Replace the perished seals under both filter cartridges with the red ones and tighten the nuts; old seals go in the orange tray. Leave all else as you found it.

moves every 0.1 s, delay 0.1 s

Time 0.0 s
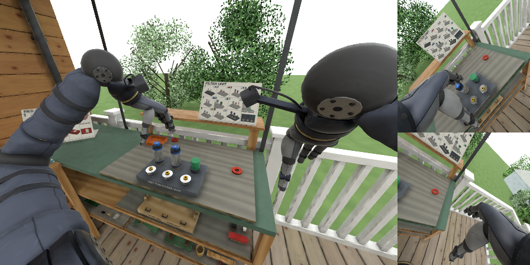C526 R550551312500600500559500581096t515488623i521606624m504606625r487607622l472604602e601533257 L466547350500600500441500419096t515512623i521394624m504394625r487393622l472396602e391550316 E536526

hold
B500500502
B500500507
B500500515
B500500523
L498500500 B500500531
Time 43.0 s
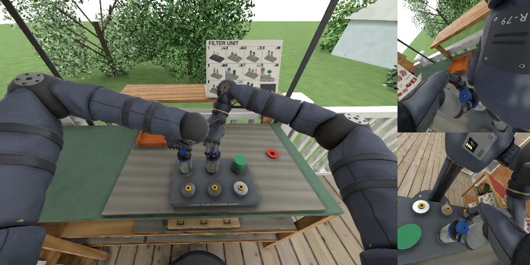C542 R514597335500600500451500413026t515527624i525567625m507568625r490543556l478541551e583552310 L485596334500600500554500416026t516475624i524434626m507433625r490457556l478458551e420530315 E503542

R499500499500510500500t500498500i500503500m501502500 L499499498500509500500t500503500i500498500m500498500
R500500499501527499500t500497500i499504500m501503500 L500500499499528500500t499504499i499498499m500497499e476497491
R500500499501546500500t501493500i499507500m500507500r500499502l500499501 L500500499499547500500t499506499i499494499m500494499r500501502l500501501
R501500499500555500500t501492500i499507500r500498504l500499503e546494475 L500499498500555500500t499506500i499492499m500493499r500502504l501502503
R501499499500556501500t501495500i499503500m499503500r500498507l501498506 L500499498500556499500t499503501i500494500m500496500r501503505l501502506
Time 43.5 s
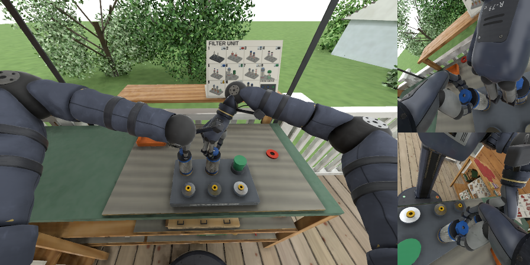C542 R514597335501600501421501439036t515522624i525572625m507573626r490543556l478541551e593552306 L485597334500600499517499401036t516480624i524429626m507428625r490457556l478458551e410530311 E503542

R500499500500551501500t500499500e532480476 L500499500500552499500i500498500m500499500r500501506l500501504e456511474
R499500500500546501500l500499502 L500500501501546499500t500499500i500501500
R500499500501542501500r500500502l500500502e515473484 L500499501500542499500r500500504l500500502
R500499499501539501500t500501500r500500502 L500499500500540499500t500499500r500500502
R500499499500537501500r500500502 L500500500500538499500r500500502
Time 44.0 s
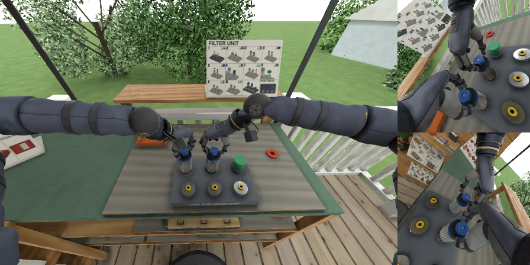C542 R514597335501600500404501526043t515517624i524575625m506576626r490541563l478539556e608542295 L485596334499600500432499427043t515482624i524424625m507424625r490459563l478460556e390535300 E503542

R499500500500537501500r500500502l501500502e497491500 L499500501500537499500l501500501
R499500500500537500500 L499500502500537499500r500500501l501500501e500524505
R500500501500538500500e488498510 L500500501500537499500e505538509
R499500501500541500500 L500501500500540500500l500501501
R499500500500547500500 L499500500500546500500
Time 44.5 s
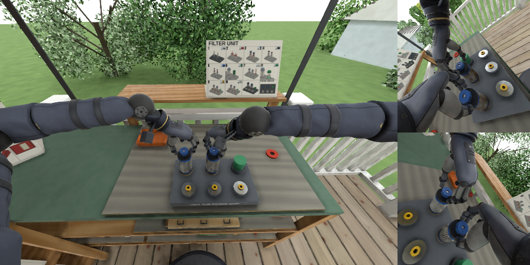C542 R514597335500600500443500582043t515518624i524575625m506576626r490541566l479539559e606536296 L485596334500600500401500488043t515482624i524424625m507424625r490459566l479460559e389546301 E503542

R500500500500552500500e459488523 L500500500500552500500e532527524
R500500501500555500500 L501500500500555500500
R500500501500551499500e451493521 L500501500500551500500
R500500499500531499500 L500500501500532500500
R500500498500511499500
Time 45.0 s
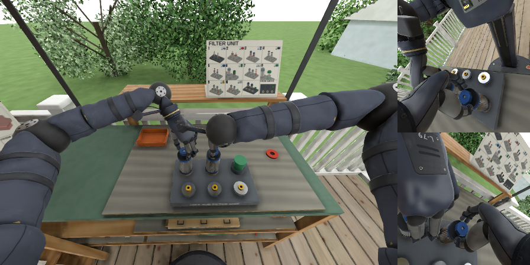C542 R514597335499600500532500595043t515518624i524575625m506576626r490541566l479539559e586532307 L485596334501600500431500572043t515482624i524424625m507424625r490460566l478461559e405557312 E503542

hold
R500500499
L500500500
hold
L500501501
